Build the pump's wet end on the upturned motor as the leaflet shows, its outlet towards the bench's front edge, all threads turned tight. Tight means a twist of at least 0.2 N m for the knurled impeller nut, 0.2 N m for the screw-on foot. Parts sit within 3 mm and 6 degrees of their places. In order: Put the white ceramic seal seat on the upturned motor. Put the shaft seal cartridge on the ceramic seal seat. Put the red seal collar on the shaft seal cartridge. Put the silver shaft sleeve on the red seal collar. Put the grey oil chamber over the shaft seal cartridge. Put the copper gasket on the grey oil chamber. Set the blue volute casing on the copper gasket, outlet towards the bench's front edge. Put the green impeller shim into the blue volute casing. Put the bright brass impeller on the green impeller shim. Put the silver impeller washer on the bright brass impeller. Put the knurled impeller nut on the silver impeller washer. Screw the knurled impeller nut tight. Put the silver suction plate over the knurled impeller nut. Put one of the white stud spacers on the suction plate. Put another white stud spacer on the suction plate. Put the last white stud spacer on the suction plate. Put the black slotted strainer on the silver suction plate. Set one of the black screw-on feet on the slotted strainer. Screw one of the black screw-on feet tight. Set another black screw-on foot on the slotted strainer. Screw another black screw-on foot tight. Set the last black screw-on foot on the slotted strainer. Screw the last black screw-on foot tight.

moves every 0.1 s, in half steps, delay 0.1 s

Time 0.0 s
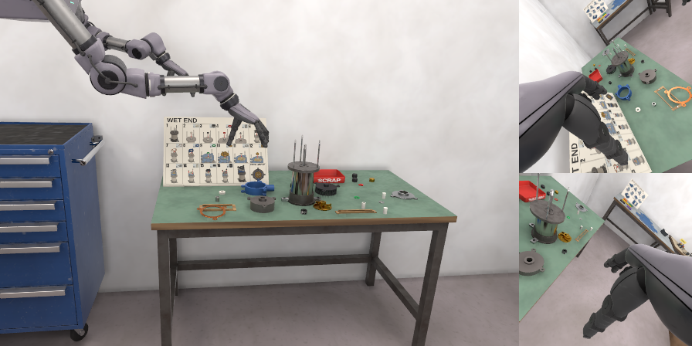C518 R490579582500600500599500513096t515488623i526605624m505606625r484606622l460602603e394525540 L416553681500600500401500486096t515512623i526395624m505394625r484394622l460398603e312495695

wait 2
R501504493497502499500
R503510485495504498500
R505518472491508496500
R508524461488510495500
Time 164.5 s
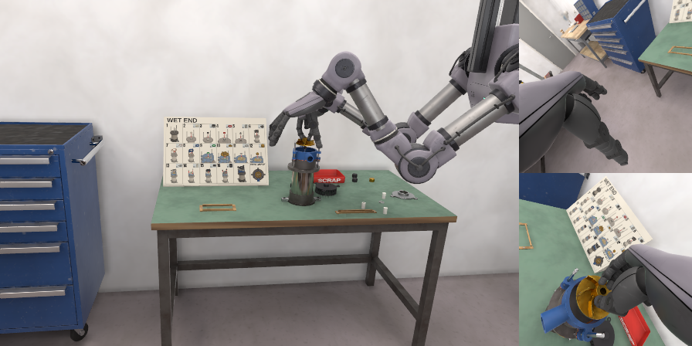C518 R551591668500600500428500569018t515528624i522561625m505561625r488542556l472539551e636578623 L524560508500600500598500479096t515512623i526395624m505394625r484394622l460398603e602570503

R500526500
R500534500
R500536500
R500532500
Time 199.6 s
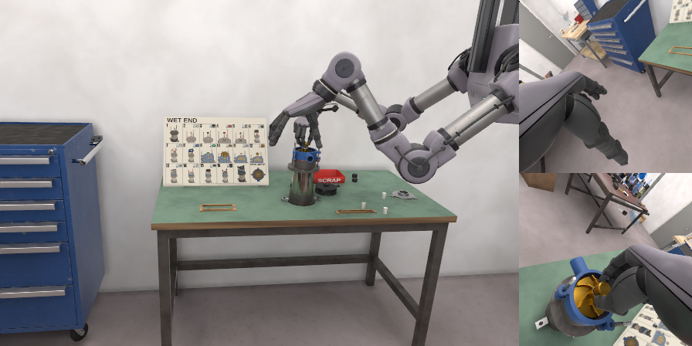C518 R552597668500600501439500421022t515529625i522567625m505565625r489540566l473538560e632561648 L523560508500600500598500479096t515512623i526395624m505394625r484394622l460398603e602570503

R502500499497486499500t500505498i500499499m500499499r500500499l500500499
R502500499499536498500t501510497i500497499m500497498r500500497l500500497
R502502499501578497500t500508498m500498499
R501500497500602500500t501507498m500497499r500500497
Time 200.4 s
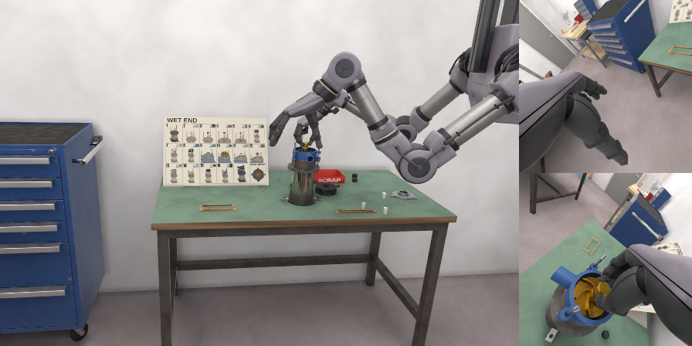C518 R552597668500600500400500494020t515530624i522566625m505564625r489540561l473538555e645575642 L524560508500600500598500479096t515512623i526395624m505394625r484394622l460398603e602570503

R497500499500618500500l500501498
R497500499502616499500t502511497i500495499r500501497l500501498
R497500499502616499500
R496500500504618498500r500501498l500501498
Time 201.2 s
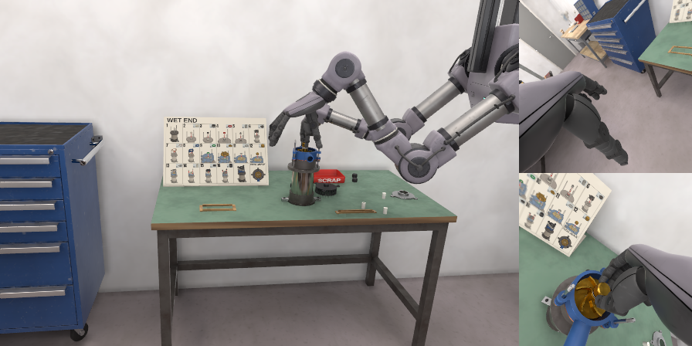C518 R551597667499600499501501600019t514530624i522565625m505563625r488542556l472539551e627572615 L524560508500600500598500479096t515512623i526395624m505394625r484394622l460398603e602570503

R496500502501594497500
R499500503502574499500
R501498502502542499500t504512497r500501500l500501500
hold
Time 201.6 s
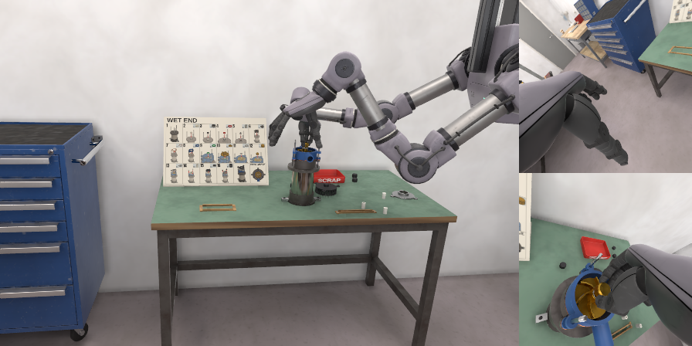C518 R551597668500600500557500582019t514530624i522565625m505564625r488542556l472540551e613556617 L524560508500600500598500479096t515512623i526395624m505394625r484394622l460398603e602570503

R501500502500504500500
R499500503500502500500
hold
hold
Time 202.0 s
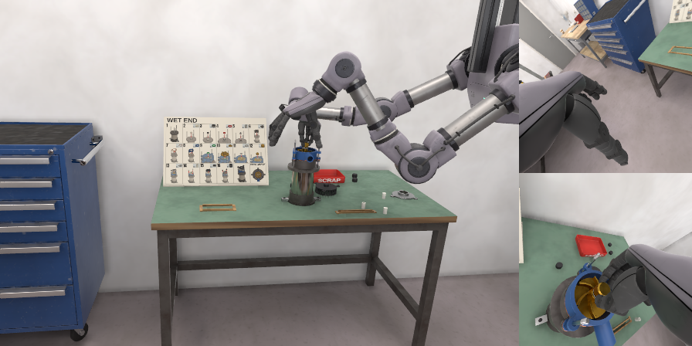C518 R551597668500600500560500580019t515530624i522565625m505564625r488543556l472540551e612554617 L524560508500600500598500479096t515512623i526395624m505394625r484394622l460398603e602570503

R499500503500498500500t502509498i500497499m500497499
R499500503500492500500t501503500i500499500m500499500
R499500503500472500500t500499500i500501500m500501500
R498500501500448500500
R500500500500418500500t500499500i500501500m500501500
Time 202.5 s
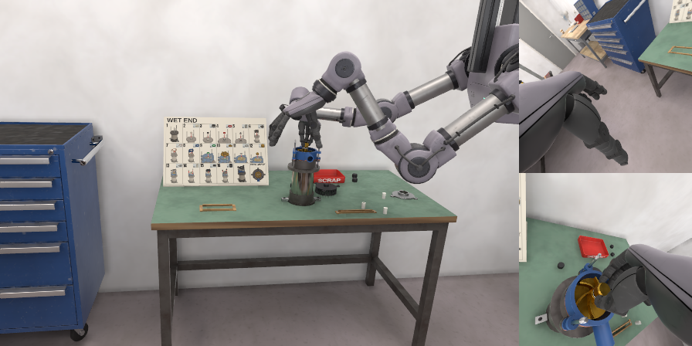C518 R551597668500600500553500584021t515529625i522565625m505565625r488543556l472540551e613556617 L524560508500600500598500479096t515512623i526395624m505394625r484394622l460398603e602570503

R502500499500398500500i500502500m500501500
R504502498500388500500t500498500i500503500m500502500
R502502499500384500500i500502500
R503500501501386502500m500502500r500499501l500500501
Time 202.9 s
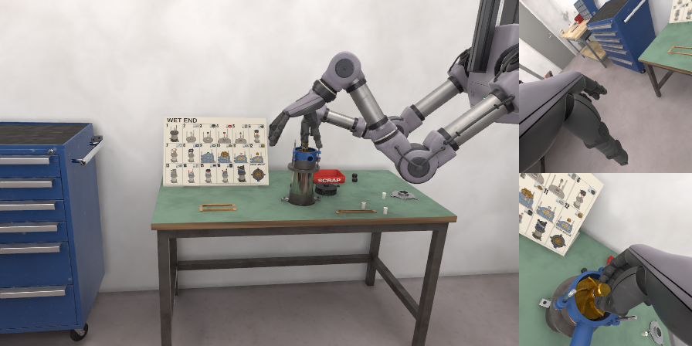C518 R551597667500600499490501600025t515527625i522567625m505566625r488543556l472540551e627572615 L524560508500600500598500479096t515512623i526395624m505394625r484394622l460398603e601570503

R501498502501386502500t500499500r500498505l500499504
R503500501498386501500r500499505l500499504
R500500500498384501500r500499505l500499504
R500500500498386501500r500499505l500499504
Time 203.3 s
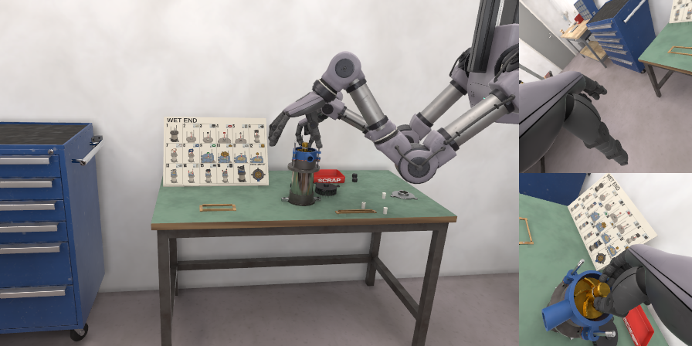C518 R551597668501600501421500561027t515526625i522568625m505568625r488541560l472540554e640580624 L524560508500600500598500479096t515512623i526395624m505394625r484394622l460398603e602570503

R501498502498386501500r500499505
R501498502496386500500l500499503
R502498504496384500500t500502500i500498500m500498500l500499502
R499498503496384500500t500505500i500495500m500495500
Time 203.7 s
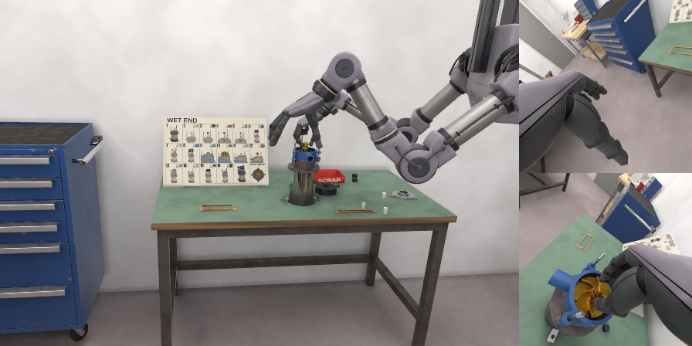C518 R552598668501600502401501485027t515526625i522568625m505568625r489540565l473538558e644575641 L524560508500600500598500479096t515512623i526395624m505394625r484394622l460398603e602570503

R499498503497390499500m500495500
R500498500497406499500t501503499i500499499m500499499
R500498500497432499500t501506498i500498499m500499498r500500498l500500498
R502498499497484499500t501510497i500496499m500497498r500500497
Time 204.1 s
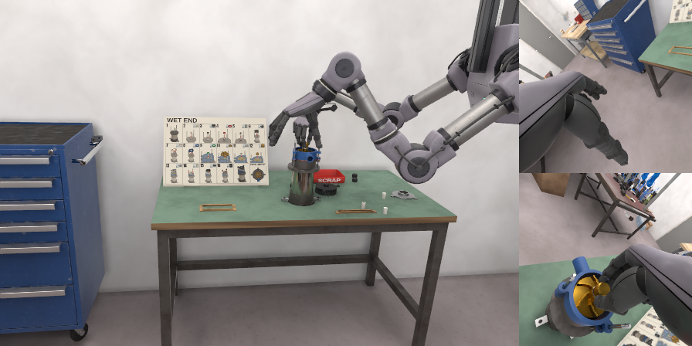C518 R551597668500600501439501421021t515529625i522566626m505565626r489541566l473538560e632561648 L523560508500600500598500479096t515512623i526395624m505394625r484394622l460398603e602570503

R500498500500536500500i500495499l500500497
R502500499500578500500t500510497m500496499r500500497
R502500499500604500500i500494499m500495499r500500497l500500498
R499500498500612500500l500500498
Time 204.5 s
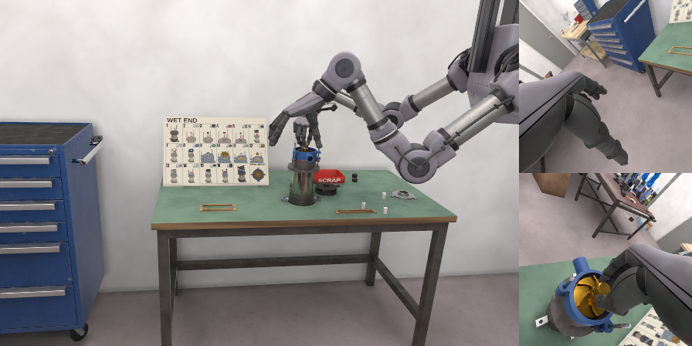C518 R552597668500600500427501432020t515530624i522565625m505565625r489541563l473538557e636565648 L524560508500600500598500479096t515512623i526395624m505394625r484394622l460398603e602570503

R499500498501616502500t501509498r500500497l500500498
R497500499501614502500
R497500499500614500500r500501497l500501498
R497500499500614500500
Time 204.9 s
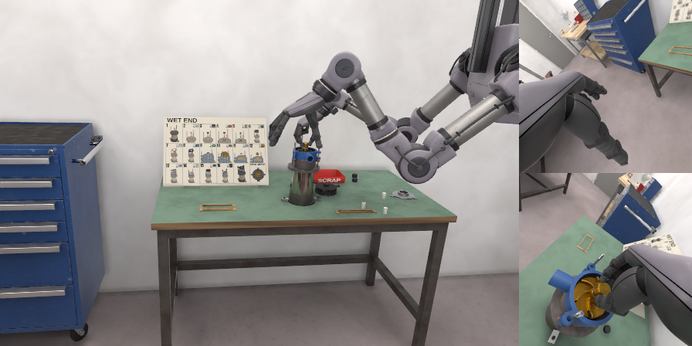C518 R552597668500600500400500505020t514530624i522565625m505564625r488541559l473538555e645577638 L524560508500600500598500479096t515512623i526395624m505394625r484394622l460398603e602570503

R498502501502616499500
R498500501501616497500t502511497r500501498l500501498
R498500501501616497500
R498502501503616496500
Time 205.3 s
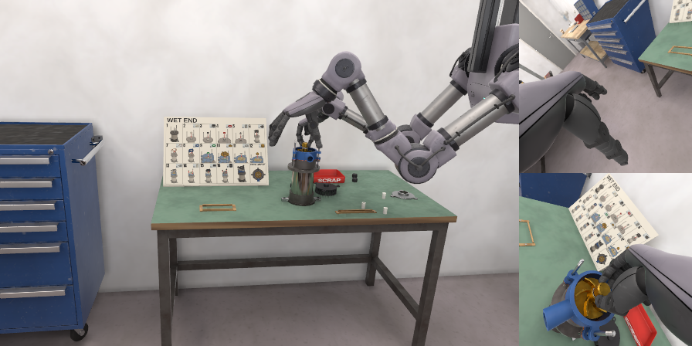C518 R551597667499600499435501576020t514530624i522564625m505564625r488542557l473539553e638579621 L524560508500600500598500479096t515512623i526395624m505394625r484394622l460398603e602570503

R498500501503616496500
R496500502501616497500
R498500501501610497500
R499500503501594497500
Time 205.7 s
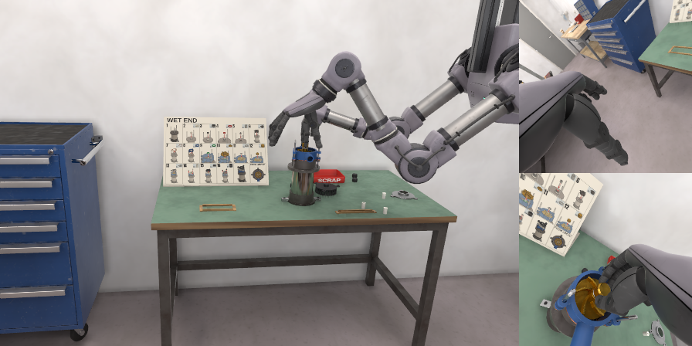C518 R551598668499600499511501599019t514530624i522564625m505564625r488542556l472539551e623569615 L524560508500600500598500479096t515512623i526395624m505394625r484394622l460398603e602570503

R499500503501574497500
R501500502499542498500
R501498502499516498500
hold
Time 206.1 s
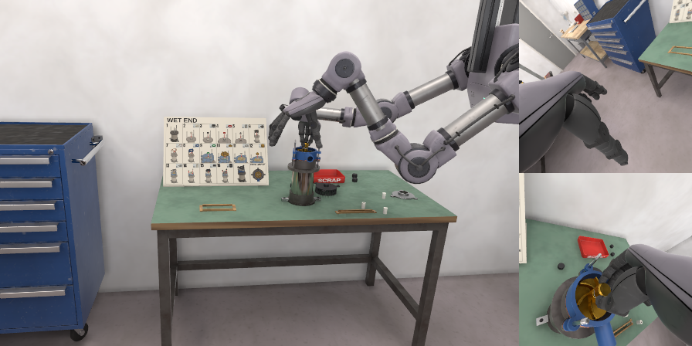C518 R551598668499600501560500580019t513530624i522564625m505564625r488542556l472539551e612554617 L524560508500600500598500479096t515512623i526395624m505394625r484394622l460398603e602570503

hold
R500500500499496498500t503509498i500497499m500498499l500501499
R500500500499492498500t501503500i500499500m500499500l500501500
R500500500499472498500t500499500i500501500m500501500l500499500
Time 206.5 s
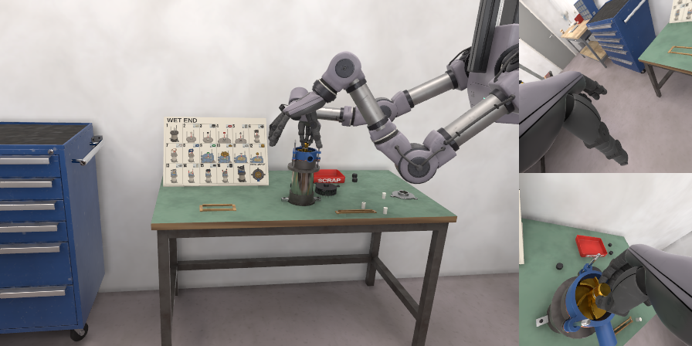C518 R551598668499600501560500580020t513530624i522564625m505564625r488542556l472540551e612554617 L524560508500600500598500479096t515512623i526395624m505394625r484394622l460398603e602570503

R500500500499448498500l500499501
R502502499499420498500t500499500i500501500m500501500
R502502499499398498500m500501500
R504502498500386500500t500498500i500503500m500503500
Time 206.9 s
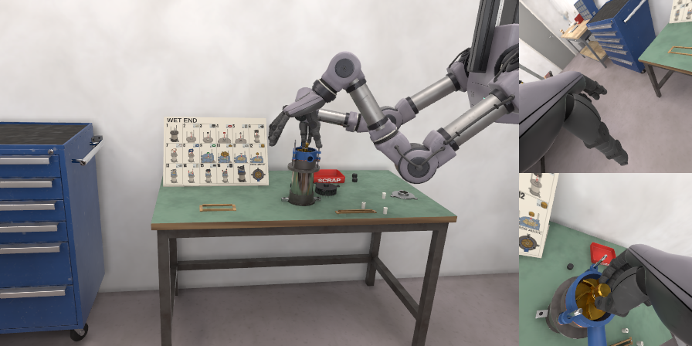C518 R551597668500600500530500595023t514528624i522565625m505565625r488542556l472539552e619564615 L523560508500600500598500479096t515512623i526395624m505394625r484394622l460398603e602570503

R502500499500384500500m500502500
R503500501500386500500r500499502l500500501
R500500500498388501500t501499500r500499505l500499504
R500500500498386501500r500497506l500498505
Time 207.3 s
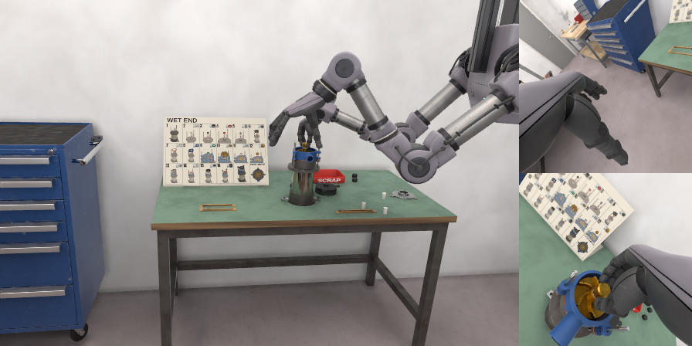C518 R551598668501600500451500587027t513526624i522568625m505568625r488542556l472539552e634577618 L524560508500600500598500479096t515512623i526395624m505394625r484394622l460398603e602570503

R500500500498386501500r500498506l500499505
R501500502498384501500r500499505l500499504
R501498502496386502500m500501500r500500504
R501498502496386500500
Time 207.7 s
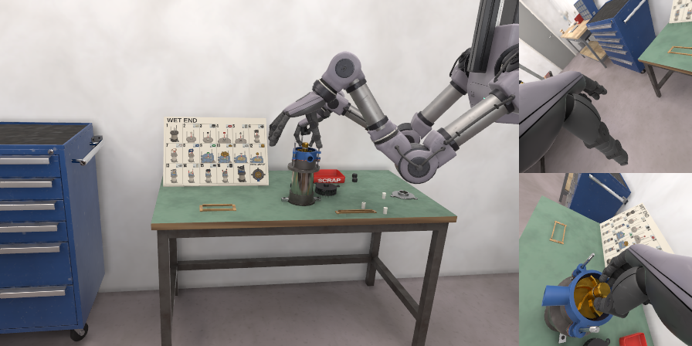C518 R551598668501600501403501525027t514525624i522568625m505568625r489539563l473538558e644579632 L524560508500600500598500479096t515512623i526395624m505394625r484394622l460398603e602570503

R501498502496388500500t501502500i500498500m500498500
R501500502496384500500t501505500i500495500m500495500
R501498502496388500500
R501498502497406499500i500499500m500500499
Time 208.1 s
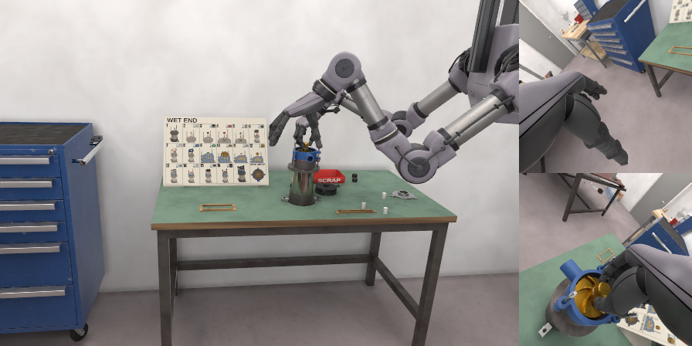C518 R552598668500600502415501447024t515527624i522566625m505566625r489540566l473537559e640569647 L524560508500600500598500479096t515512623i526395624m505394625r484394622l460398603e602570503

R501498502497432499500t500505498i500497499m500499499r500501499l500501499
R502498499497484499500t500509497i500495498m500497498r500500497l500500497
R500498500499536498500t500509497
R502500499500578500500t500510497i499493498m500495498r500500497l500500498
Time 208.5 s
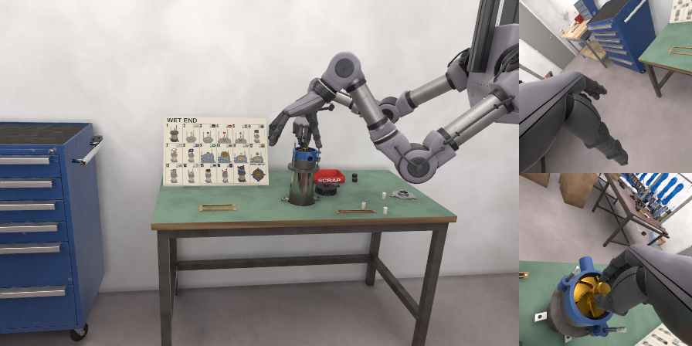C518 R552598668500600500444500417020t515530624i522565625m505565624r489540564l473538557e632561648 L523560508500600500598500479096t515512623i526395624m505394625r484394622l460398603e602570503

R500500500500602500500m500495499r500500497l500500498
R499500498500612500500t502509498l500500498
R499500498500616500500r500500497l500500498
R499500498501614502500l500501498
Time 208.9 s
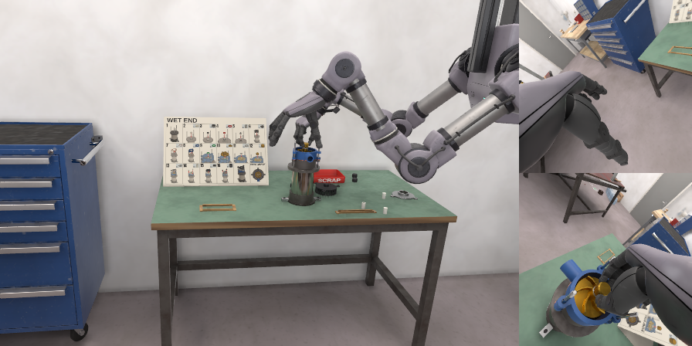C518 R552598668501600500406501465019t514531624i522565625m505565625r489540561l473537555e643572645 L524560508500600500598500479096t515512623i526395624m505394625r484394622l460398603e602570503

R497500499501614502500r500501497l500501498
R497500499500614500500
R497500499502614499500
R497500499501616497500i500495499r500501499l500501499
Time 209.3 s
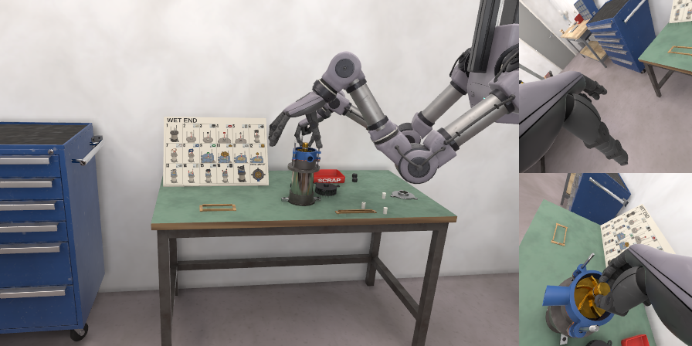C518 R552598667499600499415500552019t515530624i522565625m505564625r488541557l473538553e641580625 L524560508500600500598500479096t515512623i526395624m505394625r484394622l460398603e602570503

R498500501501618497500
R496500502501616497500
R496500502503616496500t501511497r500501499l500501499
R496500502501614497500
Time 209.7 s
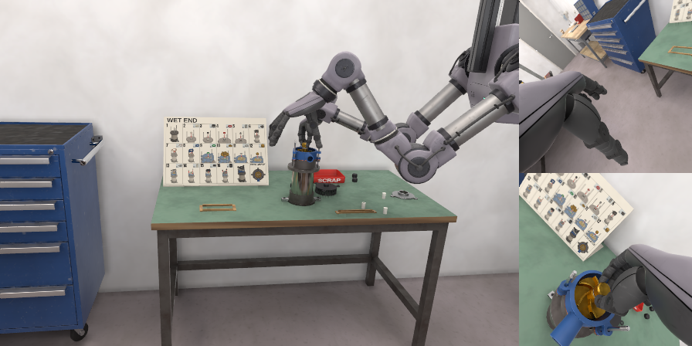C518 R551598668499600499471501596019t515530624i522564625m505563625r488542557l472539552e631575616 L524560508500600500598500479096t515512623i526395624m505394625r484394622l460398603e602570503

R498500501501614497500
R499498503501594497500
R499498503501572497500t504511497
R501498502499540498500
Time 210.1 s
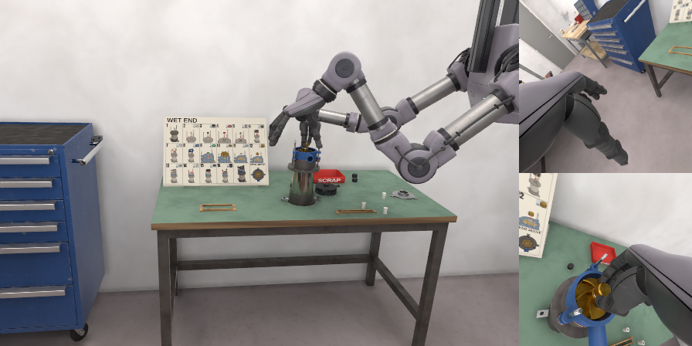C518 R551598668499600500545500589019t513530624i522564625m505564625r488542556l472540551e616560616 L524560508500600500598500479096t515512623i526395624m505394625r484394622l460398603e602570503

R501498502499516498500
hold
hold
R498498501499498498500t502508498i500497499m500497499
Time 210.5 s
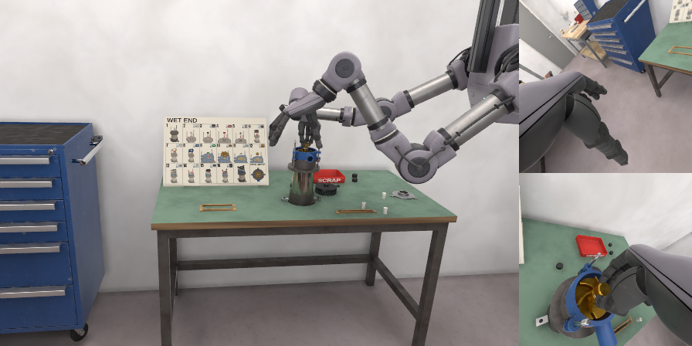C518 R551598668499600501560500580019t515530624i522564625m505564625r488542556l472540551e612554617 L524560508500600500598500479096t515512623i526395624m505394625r484394622l460398603e602570503

R498498501499492498500t501503500i500499500m500499500
R498498501499472498500t500499500i500501500m500501500
R500498500499448498500
R502500499499420498500t500499500i500501500m500501500
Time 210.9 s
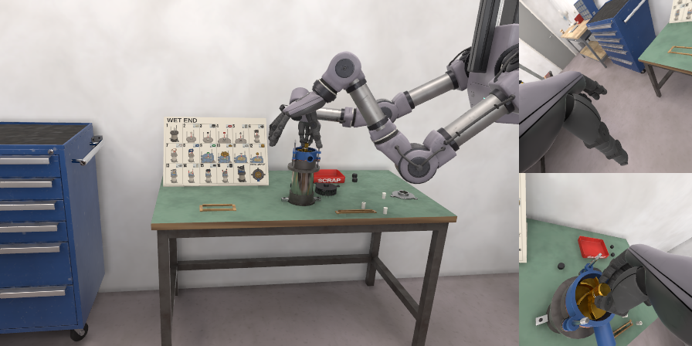C518 R551598668499600501554500584021t514528624i522565625m505565625r488542556l472540551e613556617 L524560508500600500598500479096t515512623i526395624m505394625r484394622l460398603e602570503

R501502497499398498500i500502500m500501500
R504502498500388500500t500498500i500503500m500502500
R502500499500386500500
R503500501500386500500r500499502l500499501
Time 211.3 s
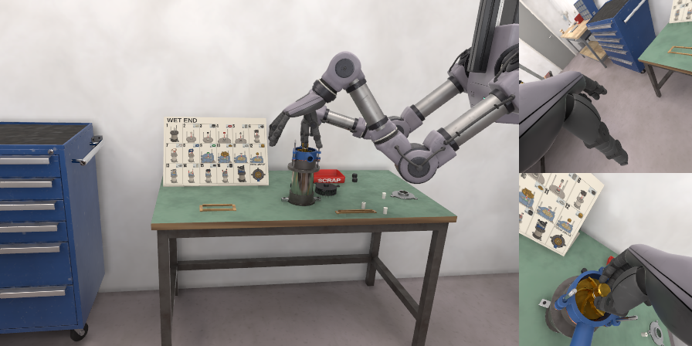C518 R551598668500600500490500599024t515527624i522567625m505566625r488542556l472540551e627572615 L524560508500600500598500479096t515512623i526395624m505394625r484394622l460398603e602570503

R500500500498386501500m500501500r500499505l500499504
R503500501498386501500r500499505
R503500501498386501500m500501500r500499506l500499505
R500500500498384501500r500499505l500499504
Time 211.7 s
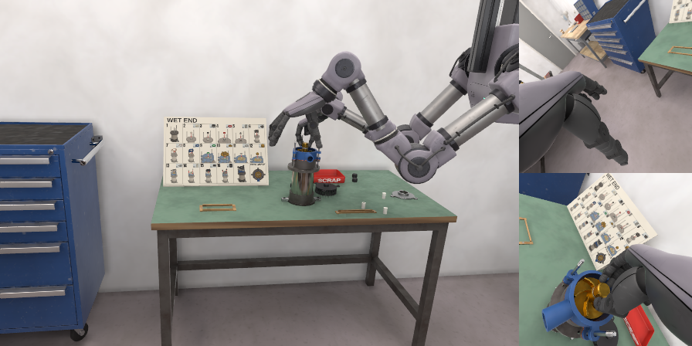C518 R551598668501600501421500562027t515526624i522568625m505568625r488541560l473539554e640580624 L524560508500600500598500479096t515512623i526395624m505394625r484394622l460398603e602570503

R500500500497384499500r500499504l500499504
R501500502496386500500
R501500502496386500500t500502500i500498500m500499500r500500502
R499498503496386500500t500505500i500495500m500495500r500500501
